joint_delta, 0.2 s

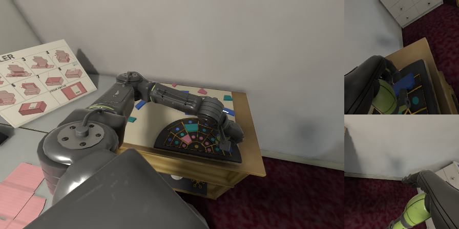R joints 76 42 -47 107 -123 103 -133, 520 -207 256, 0 0 -100, 100 0 0, 96, tips 15 -12 123, 21 106 124, 4 106 125, -13 107 122, -28 104 102. L joints 66 47 -80 124 50 -63 39, 417 82 52, 0 1 -100, -76 65 0, 8, tips 18 -30 106, 18 -63 108, 6 -45 63, -10 -43 56, -22 -42 51. Torso joints 311. Base. Head 44 49. Camera 79 54 537, 47 46 -75, 70 -72 0

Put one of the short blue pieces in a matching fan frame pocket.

L490489495492485506502492t500494497i501508496m500500500r500501500l500500500 B500500500
